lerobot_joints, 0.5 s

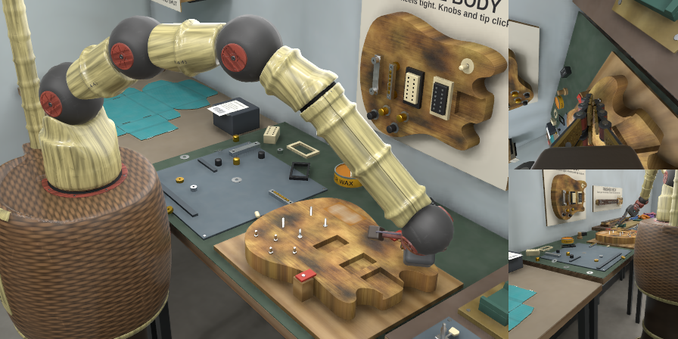R joints 54 57 15 62 48 72 -45, 587 -438 921, 44 60 -67, -40 -54 -75, 1. Torso joints 287. Base. Camera -166 -1270 1695, 38 79 -47, 90 -44 -2
{"j1.pos": 54.4, "j2.pos": 56.9, "j3.pos": 15.0, "j4.pos": 62.4, "j5.pos": 48.2, "j6.pos": 72.1, "j7.pos": -44.8, "grip.pos": 0, "t1.pos": 287.4, "forward.pos": 0.0, "left.pos": 0.0, "turn_left.pos": 0.0}

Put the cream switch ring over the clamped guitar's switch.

{"j1.pos": 54.9, "j2.pos": 57.5, "j3.pos": 15.2, "j4.pos": 62.2, "j5.pos": 49.7, "j6.pos": 72.9, "j7.pos": -45.3, "grip.pos": 0, "t1.pos": 287.4, "forward.pos": -0.1, "left.pos": -0.2, "turn_left.pos": 0.0}
